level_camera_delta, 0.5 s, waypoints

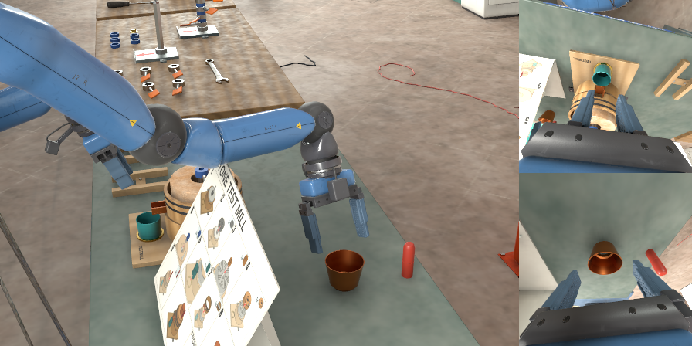R 123 711 1054, 19 91 -37, 88 1 48, 94. L -302 651 1218, 36 93 7, -20 0 98, 40. Base. Camera 805, -2 47 88, 100 4 0

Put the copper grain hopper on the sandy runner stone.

R508542484500505499500 L500500500500500500500
